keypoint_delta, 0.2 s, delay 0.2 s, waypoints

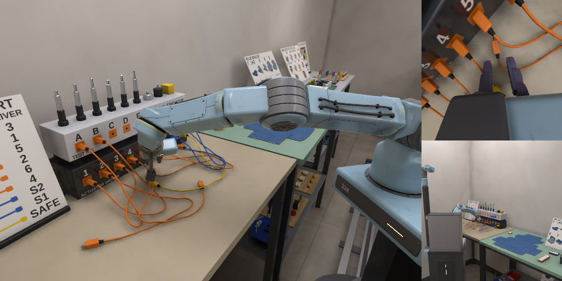R -189 411 749, -22 83 52, 92 0 39, 24. Base. Camera 1325, 0 41 91, 100 -1 0

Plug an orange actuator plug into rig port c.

R489534520502500501502500499 B499500500
